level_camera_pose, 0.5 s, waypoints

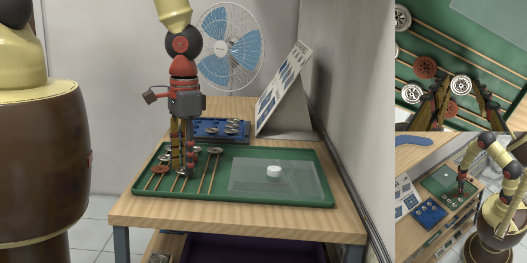R -29 356 889, 0 100 -1, 38 -1 -93, 42. Camera 388, 0 30 95, 100 0 0
R493589472500600499538499407042

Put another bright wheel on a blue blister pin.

R495577481500600499541499409033
